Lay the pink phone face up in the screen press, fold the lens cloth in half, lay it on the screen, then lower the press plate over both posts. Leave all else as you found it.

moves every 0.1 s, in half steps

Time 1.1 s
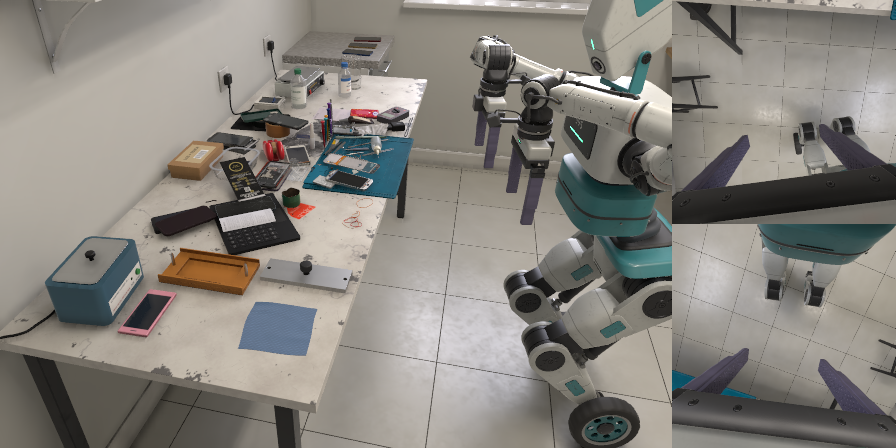C533 R600671593500600500496500400128e613622665 L602667518500600500504500600128e653601463

hold
B502500502
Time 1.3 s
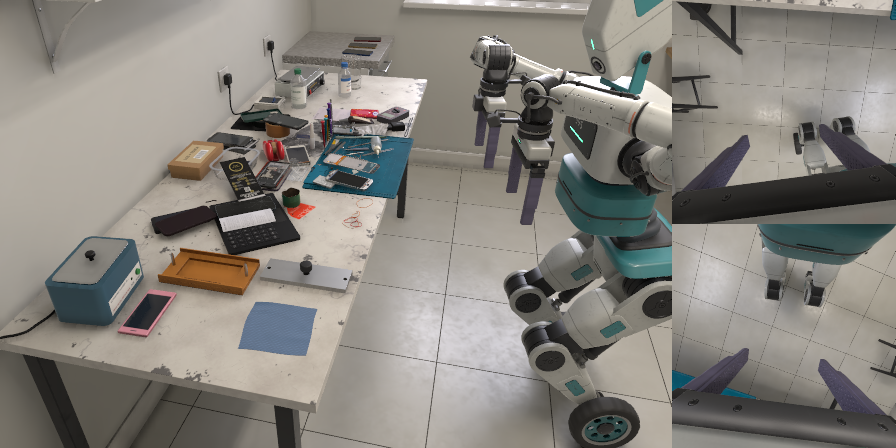C533 R600671593500600500496500400128e613622665 L602667518500600500504500600128e653601463

B507500508
B515500517
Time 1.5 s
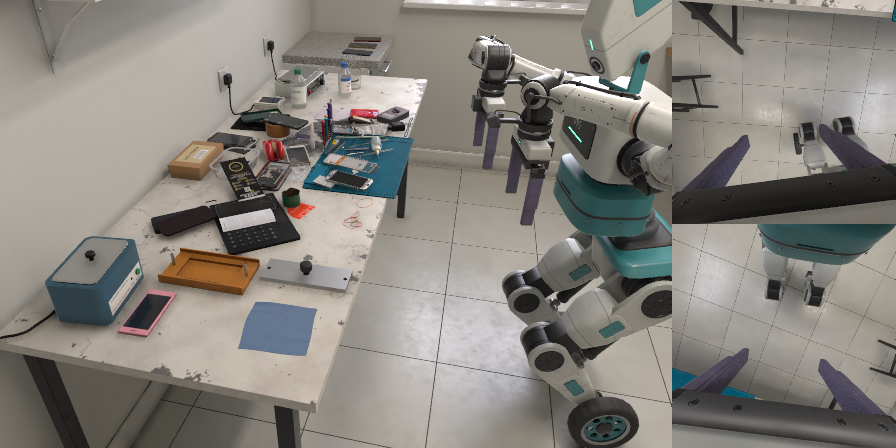C533 R598671592500600500497500400128e611622665 L601667517500600500503500600128e653601462

B523501525
B531501533
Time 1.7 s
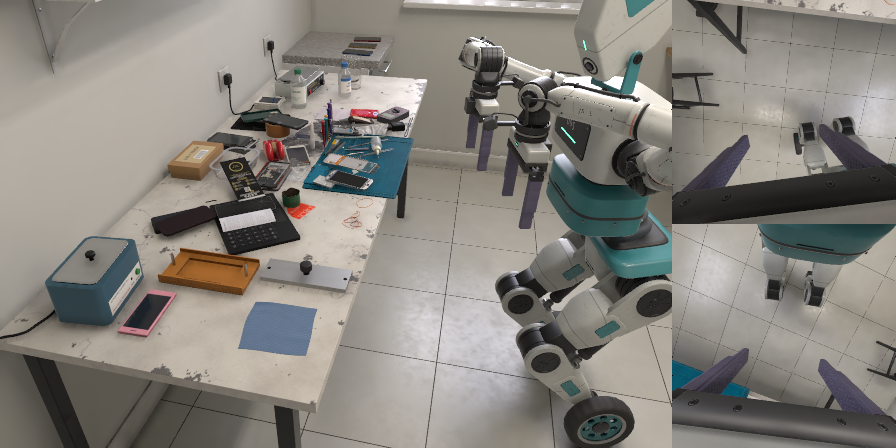C533 R592671588500600500501500400128e603622662 L598667513500600500499500600128e652601461

B537501540
L501500498 B543502547
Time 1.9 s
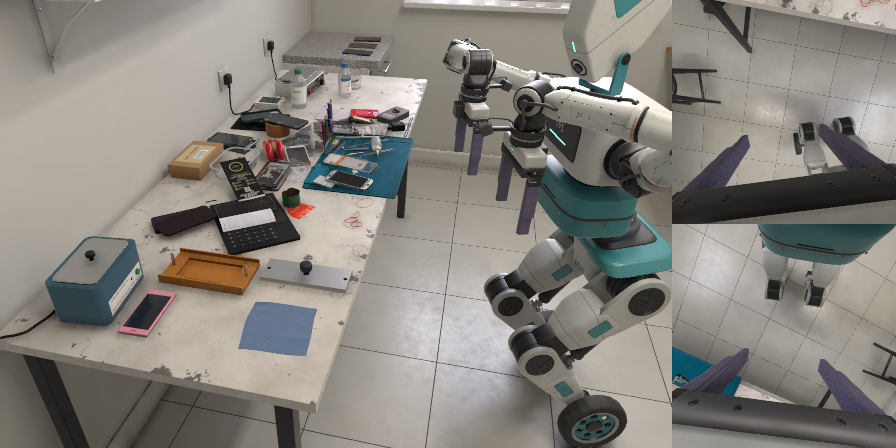C533 R583671582500600500508500400128e590622656 L594667507500600500492500600128e652601459

R499500497 L501500498 B549502553
B555503559
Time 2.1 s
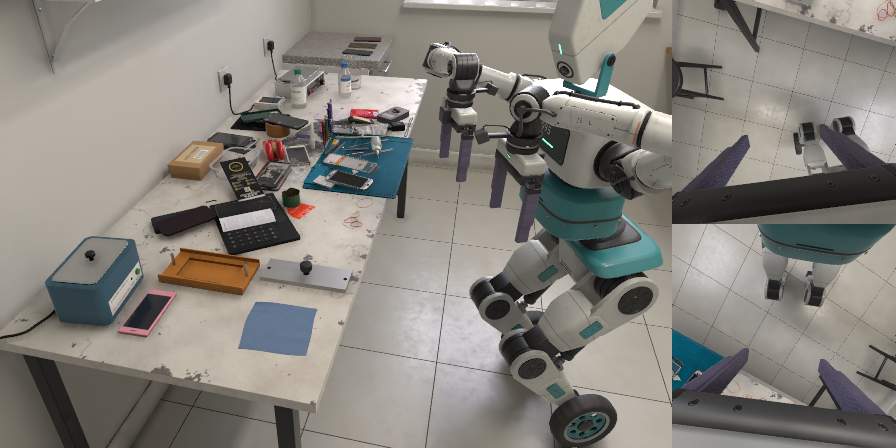C533 R572671572500600500516500401128e574622648 L590667499500600500484500599128e651602456

B559503564
B563504568
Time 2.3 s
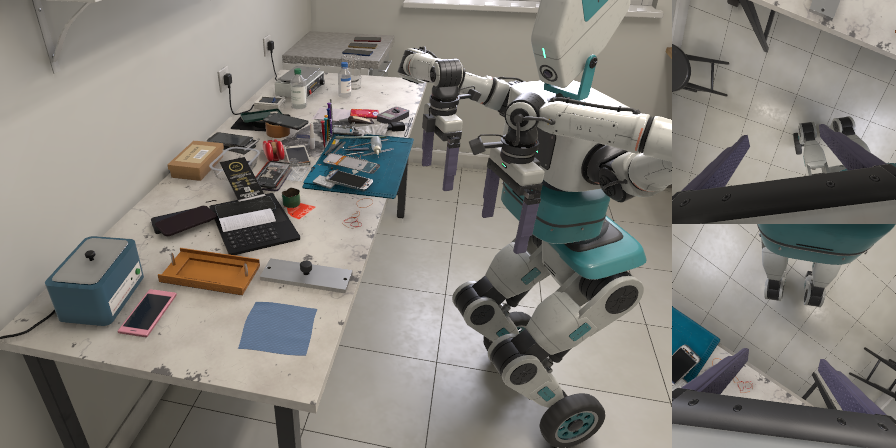C533 R560671560500600500526500404128e555621636 L585667489500600500474500596128e650602453

B566505572
B568505575
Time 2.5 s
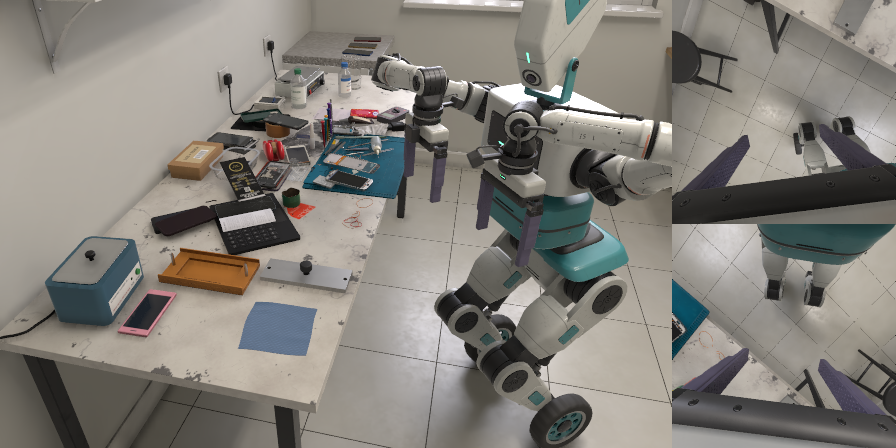C533 R548671545500600500537500407128e535621620 L581667477500600500463500593128e650602449

L501502498 B570505577
B571505577
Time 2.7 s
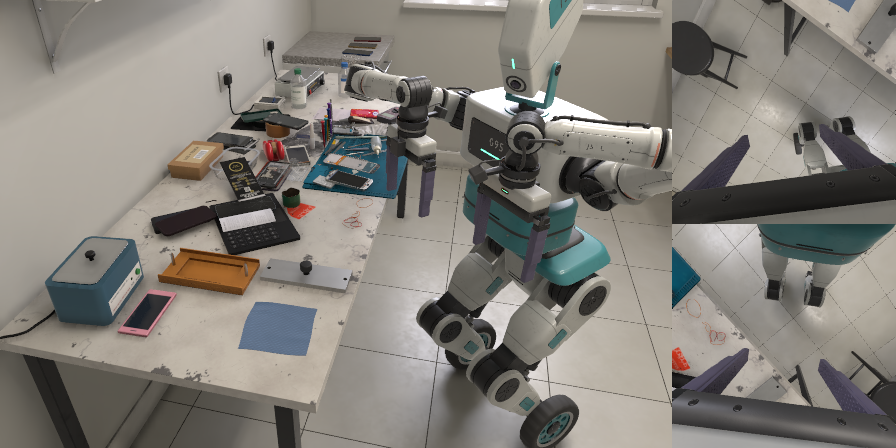C533 R538671528500600500548500412128e516621601 L579667465500600500452500588128e651602445

B571505577
B569505576
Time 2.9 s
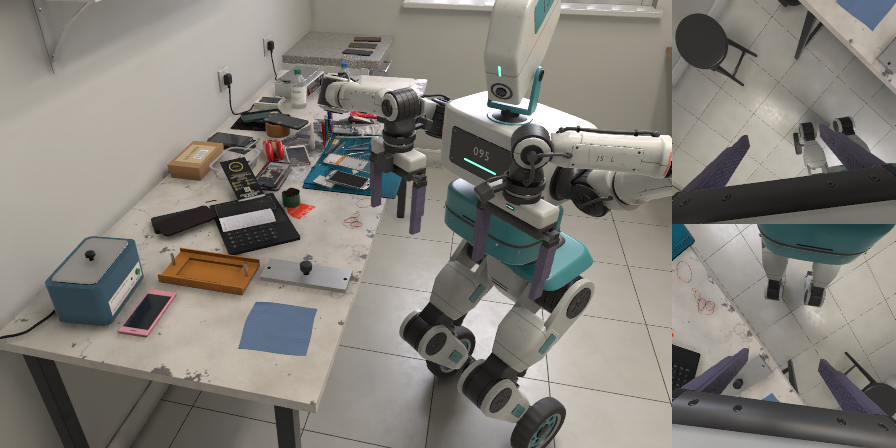C533 R529671510500600500558500418128e499621580 L577667452500600500442500582128e651602440

B568505575
B566505572
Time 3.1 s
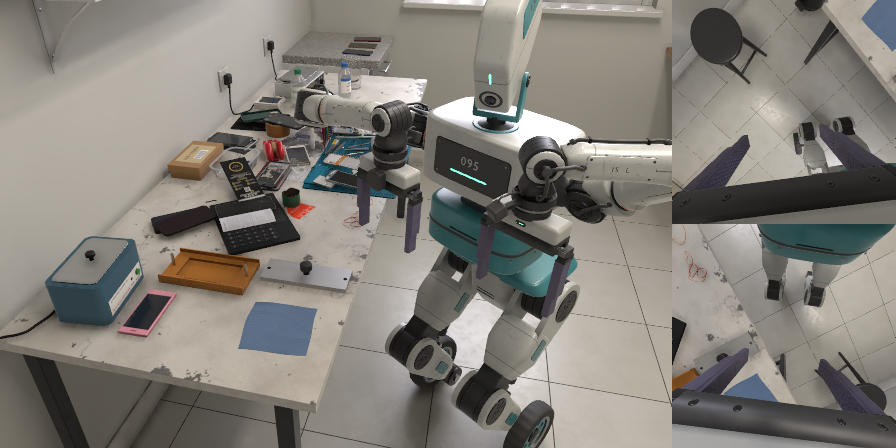C533 R524671492500600500567500425128e486622558 L578667439500600500433500575128e653602436

B563504568
B558503564
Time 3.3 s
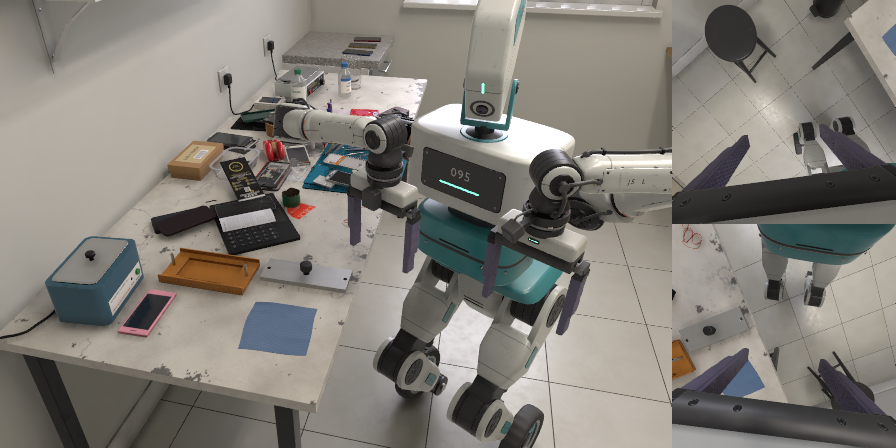C533 R520671474500600500574500433128e475622536 L579667428500600500426500567128e654602433

B553503559
B548503553
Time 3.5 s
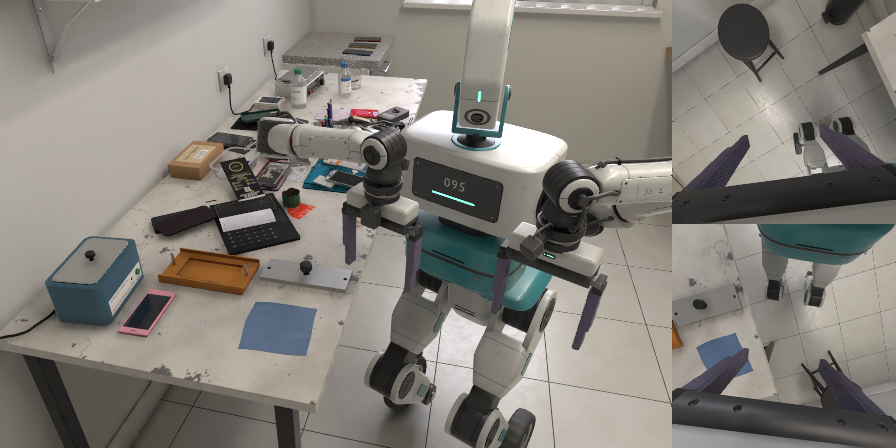C533 R518671460500600500580500439128e468622516 L582667419500600500420500561128e656602430

B543502546
B537501540
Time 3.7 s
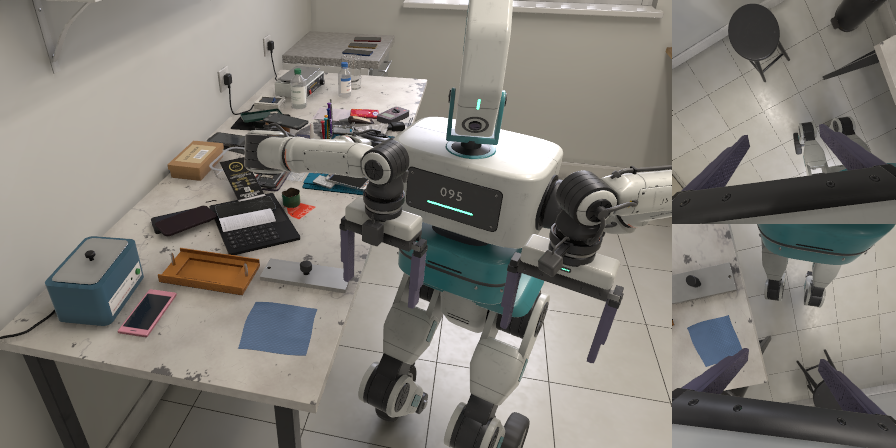C533 R518671448500600500584500445128e464622500 L584667412500600500416500555128e657602428

R499500502 B530500533
B522500525
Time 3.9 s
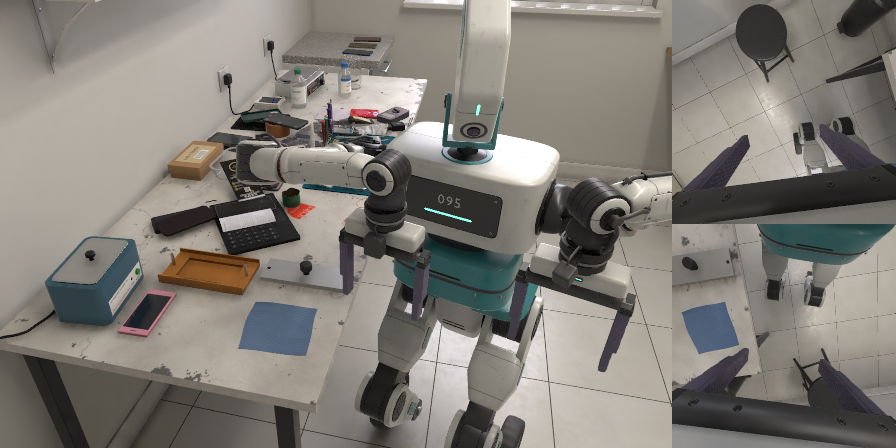C533 R518671440500600500586500449128e461622488 L586667407500600500414500551128e659602426

L499498502 B515500516
L497498501 B507500508
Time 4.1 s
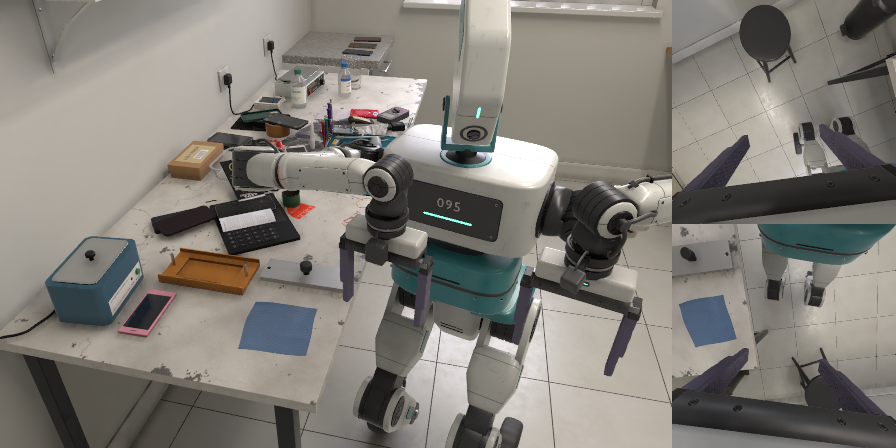C533 R518671437500600500587500451128e460622482 L587667405500600500413500549128e659602426

R499500502
hold
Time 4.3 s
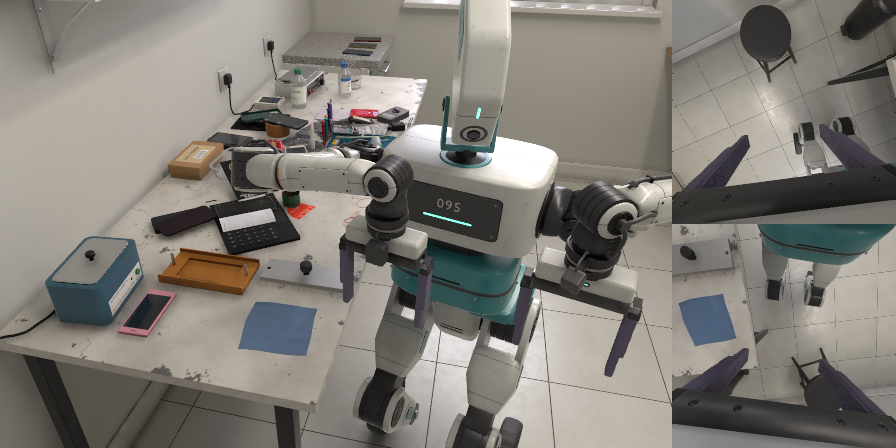C533 R518671437500600500587500451128e460622481 L587667405500600500413500549128e659601426

hold
hold
hold
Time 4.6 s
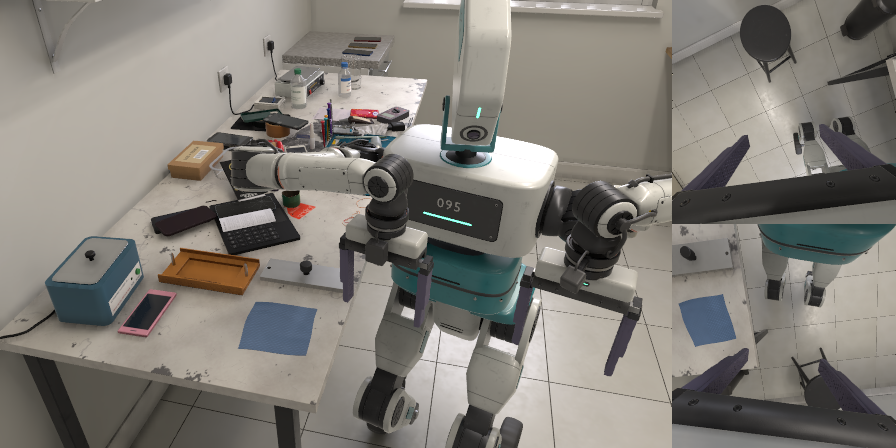C533 R518671437500600500587500451128e460622482 L587667405500600500413500549128e659601426

R497500501500502500460
R483504507500512500460e488490519
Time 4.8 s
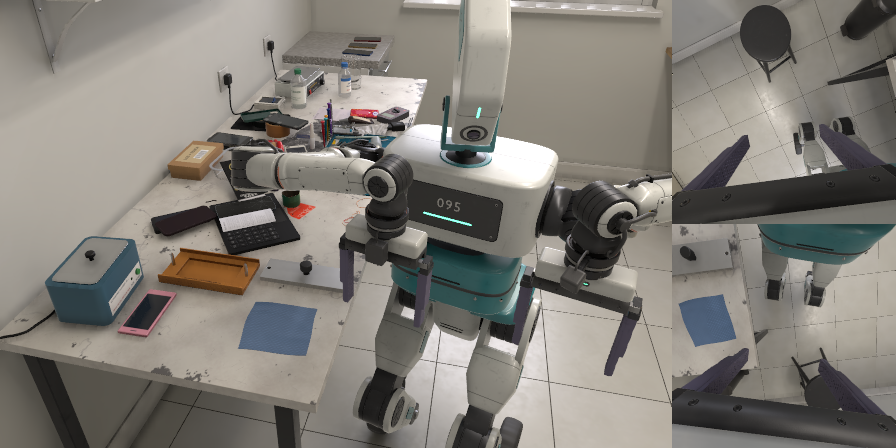C533 R518671437500600500587500450128e460622482 L587667405500600500413500549128e659601426

R465508516500522500460e476480537
R452508520500530500500e467488546
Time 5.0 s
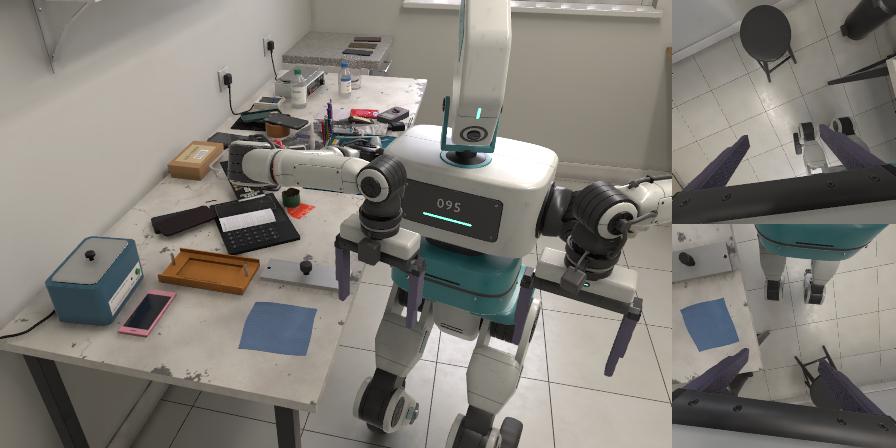C533 R514672439500600500582500443116e457620486 L587667405500600500413500549128e659601426

R443510523500536500464
R443512525500538500500
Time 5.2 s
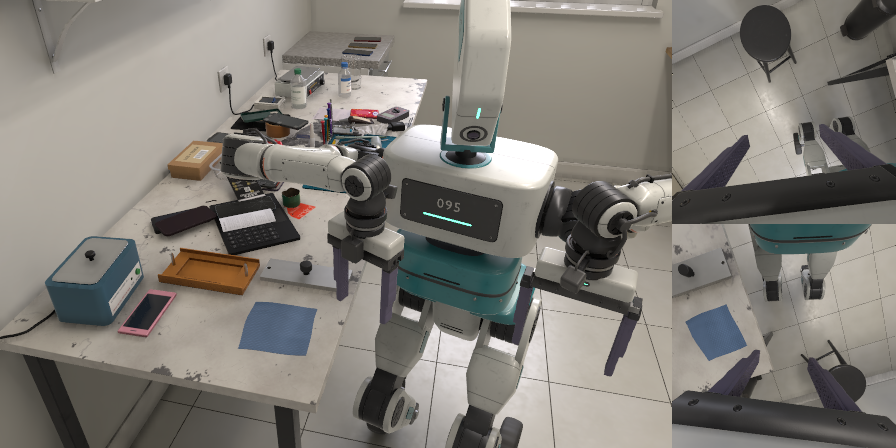C533 R508673441500600500574500433088e453620491 L587667405500600500413500549128e659602426

R443510525500538500500
R441510524502536501500
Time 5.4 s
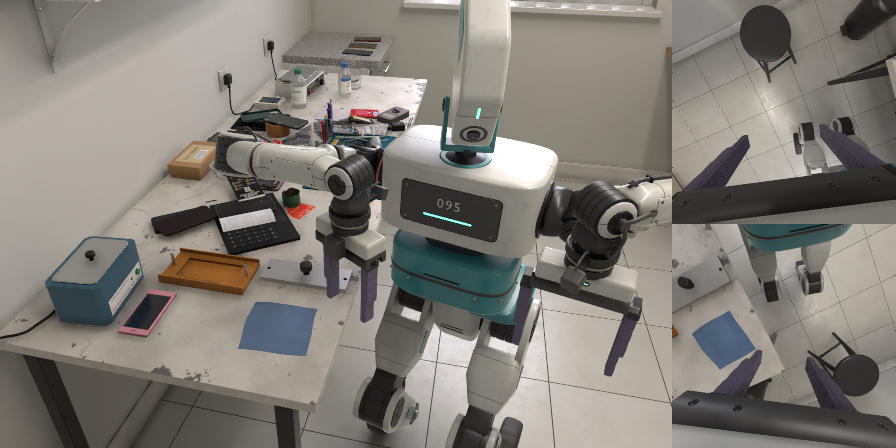C533 R502674444500600499563499423080e449621496 L587667405500600500413500549128e659602426

R441512524502536501500
R443512525500538500500
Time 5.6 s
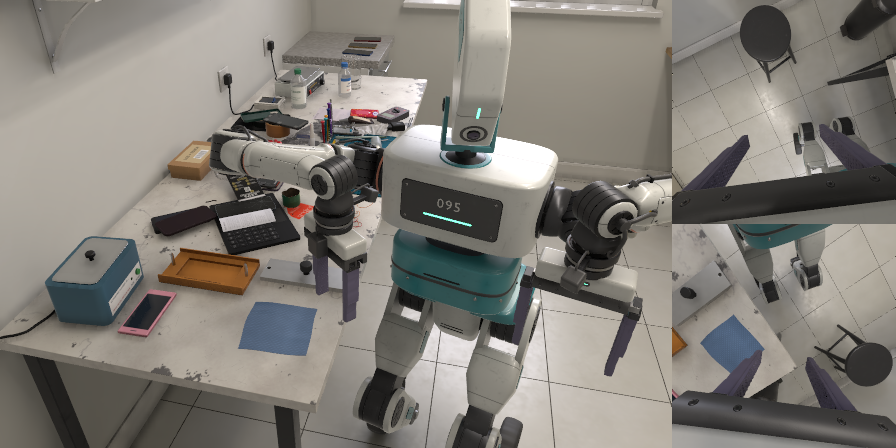C533 R495676447500600500552500415080e446622501 L587667405500600500413500549128e659602426

R443510525500538500500
R442510522500538500500e479508550
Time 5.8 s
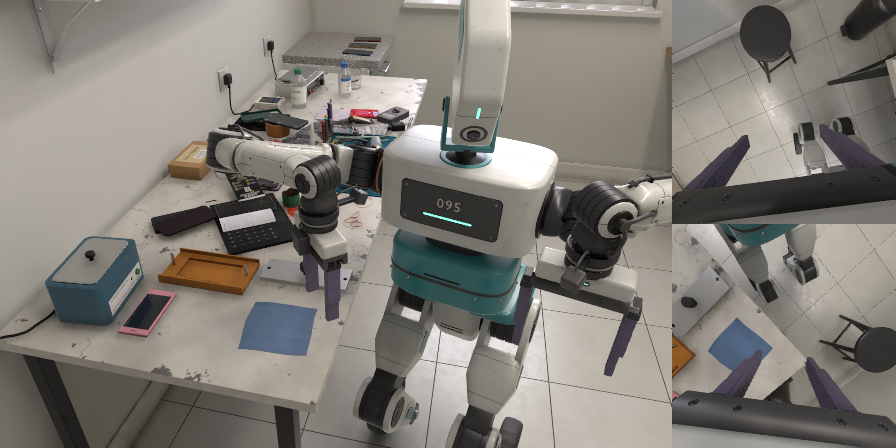C533 R489677449500600499539499408080e443624507 L587667405500600500413500549128e659602426

R442512522502538501500e482506549
R443512525502536501500
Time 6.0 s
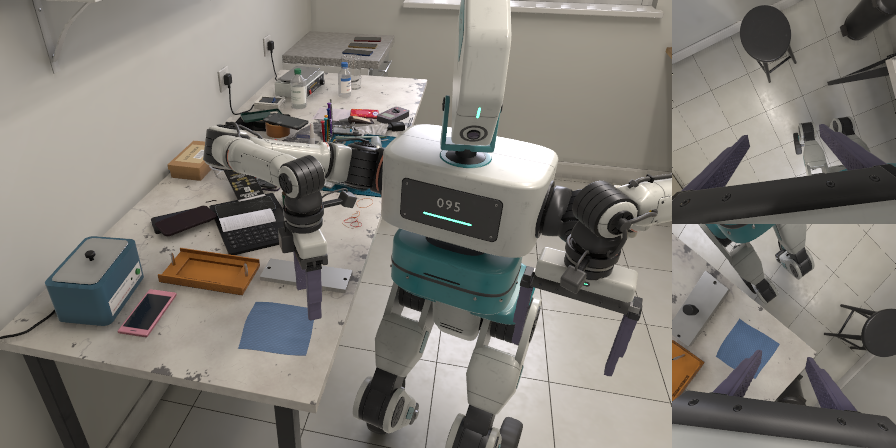C533 R483678452500600500525500403080e441625513 L587667405500600500413500549128e659601426

R443510525500536500500
R441510524499538502500
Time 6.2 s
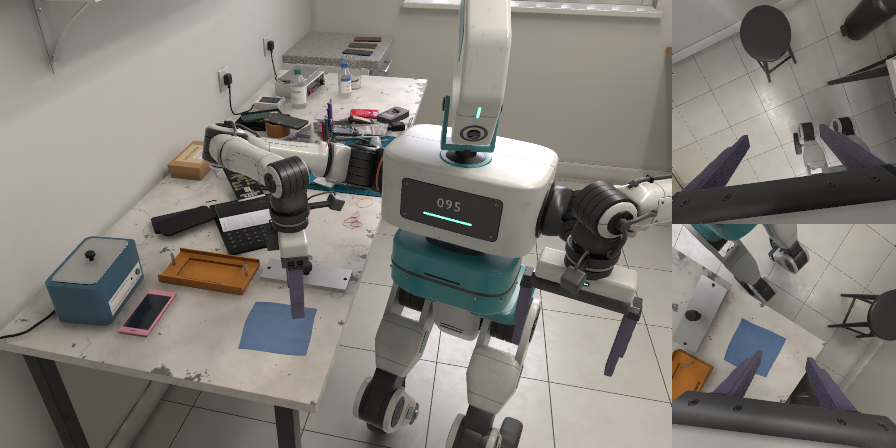C533 R476679454500600500512500401080e439627518 L587667405500600500413500549128e659601426

R441510524502538501500
R441512524502536501500
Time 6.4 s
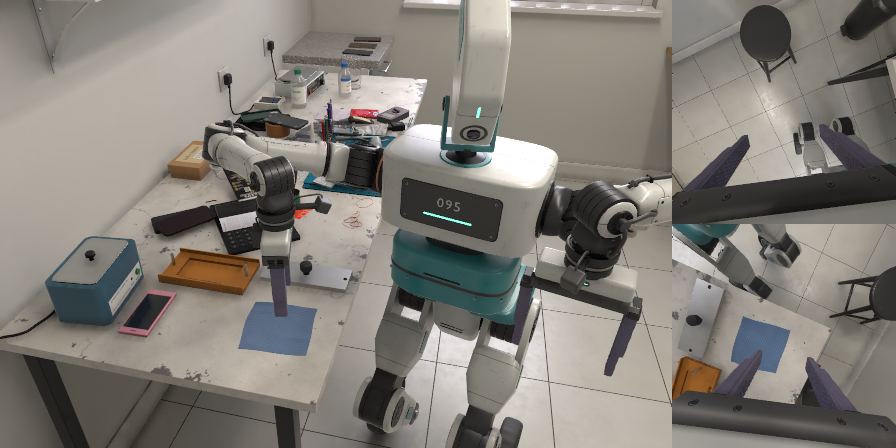C533 R470681457500600500497500400080e438628523 L587667405500600500413500549128e659601426

R441512524500536500500
R443510525500538500500
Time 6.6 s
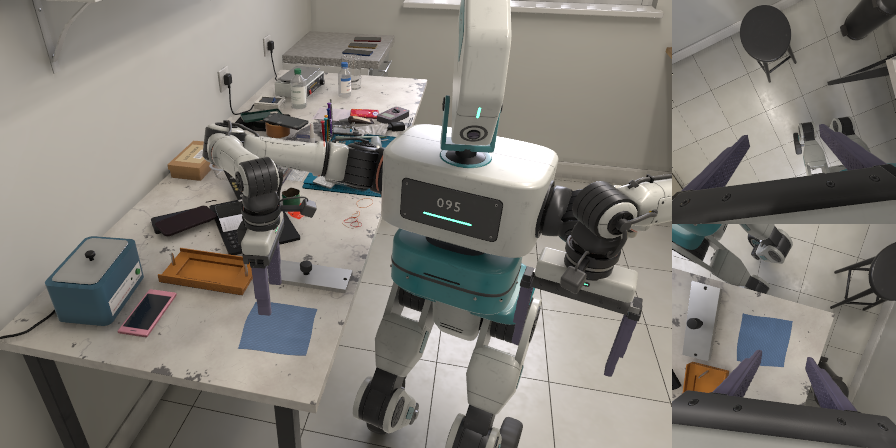C533 R463682460501600500483500401080e437630528 L587667405500600500413500549128e659601426

R443510523499538502500
R442512522499538502500
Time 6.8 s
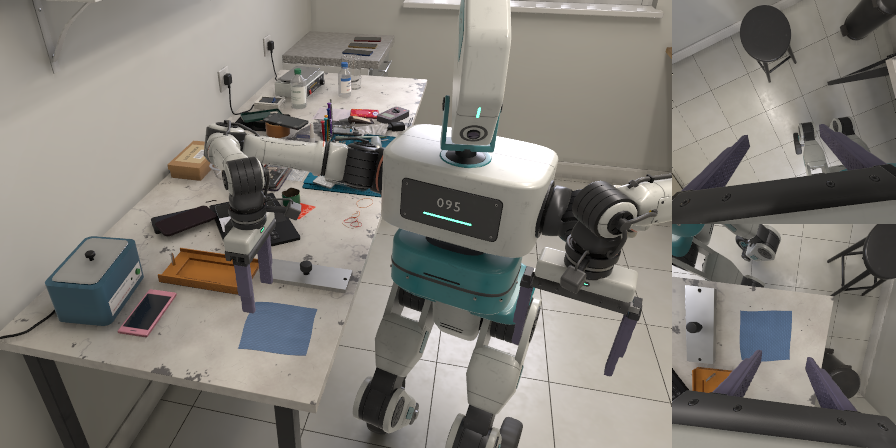C533 R457683462500600500469500405080e436632533 L587667405500600500413500549128e659601426

R441512524502536501500e500508536
R443510525502536501500e501506534
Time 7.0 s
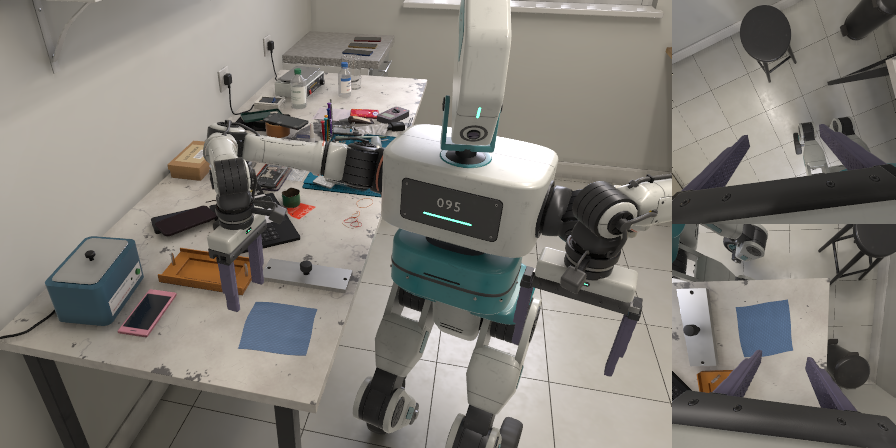C533 R451684465500600500456500410080e436633537 L587667405500600500413500549128e659601426

R443510523500538500500
R441512524500538500500
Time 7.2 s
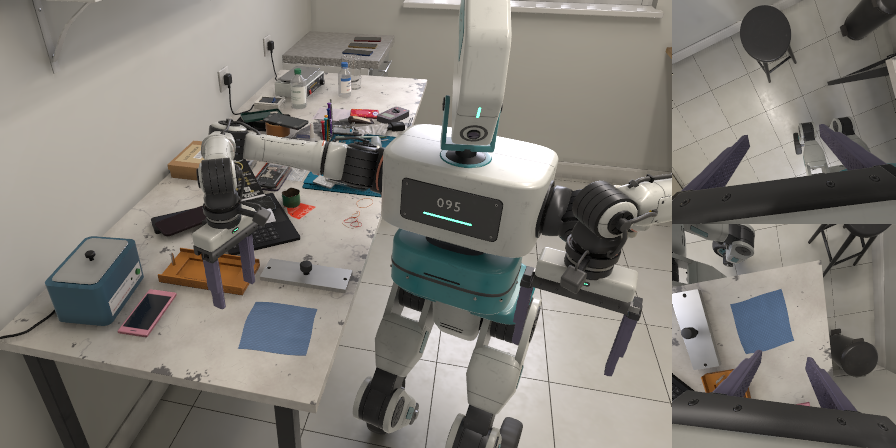C533 R444685467500600500443500418080e436635540 L587667405500600500413500549128e659601426

R441512524499538502500
R441510524501536503500
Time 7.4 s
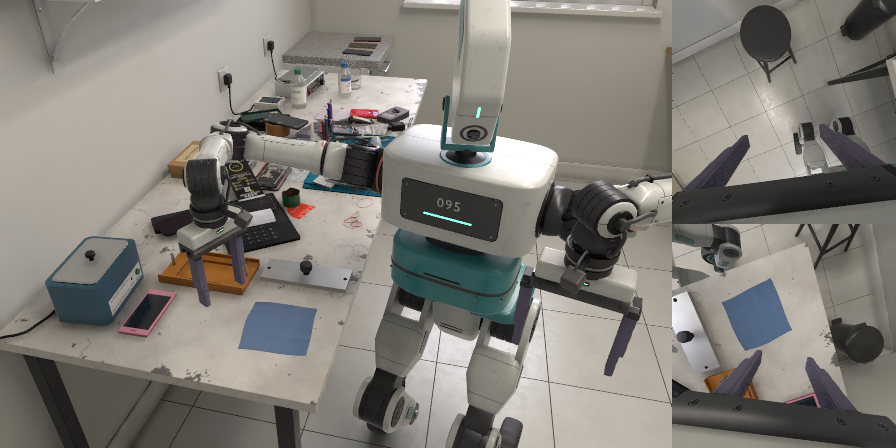C533 R438687470500600500432500427080e437636544 L587667405500600500413500549128e659601426

R443510525502536501500
R443512525500538500500
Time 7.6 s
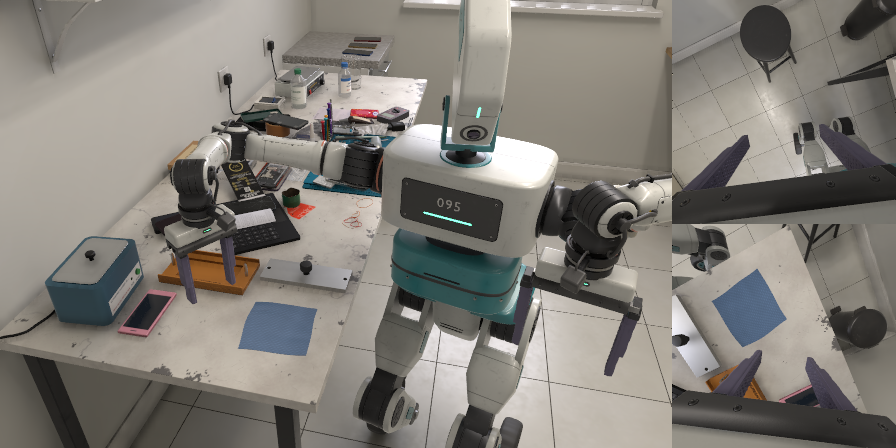C533 R431688473500600500422500437080e437637546 L587667405500600500413500549128e659601426

R443512525500538500500
R441510524499536502500
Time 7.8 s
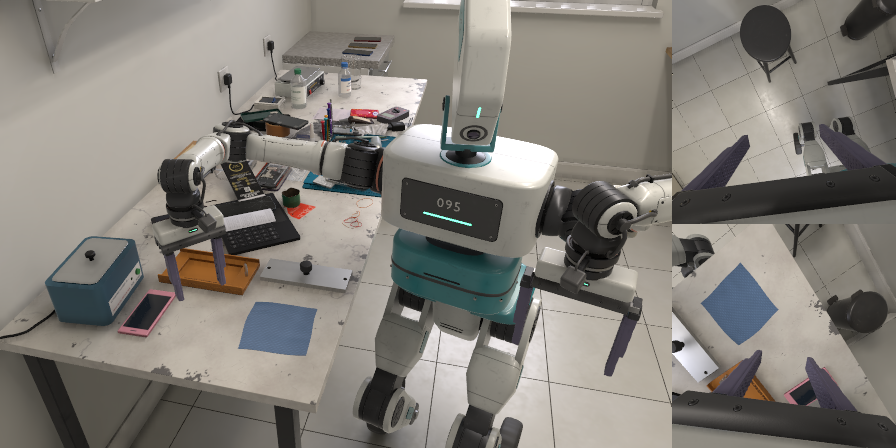C533 R425689475501600500414501449080e437638548 L587667405500600500413500549128e659601426

R442510522501536503500
R442510522502538501500
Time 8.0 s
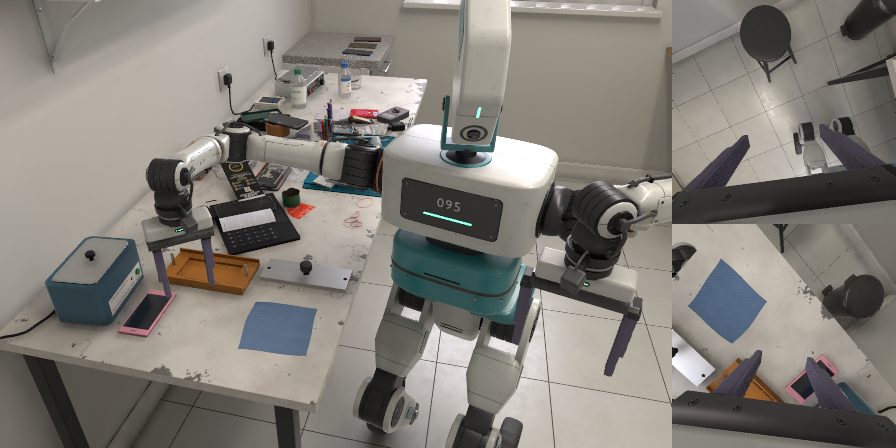C533 R418690478500600500408500461080e437639549 L587667405500600500413500549128e659601426

R441510524500538500500
R443512525499536502500
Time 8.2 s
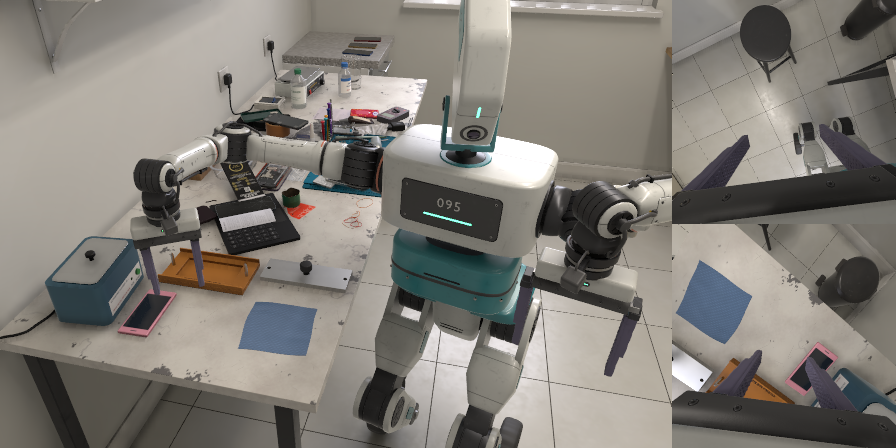C533 R412691480501600500403501475080e437640549 L587667405500600500413500549128e659601426

R443512525499536502500
R442510522500538500500
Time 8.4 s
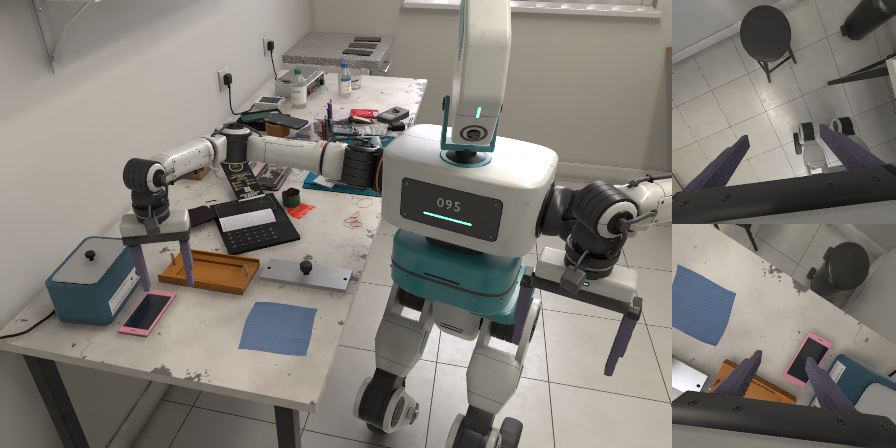C533 R406693483500600500401500489080e437640550 L587667405500600500413500549128e659601426

R442512522500538500500e500494496
R443522523501536503500
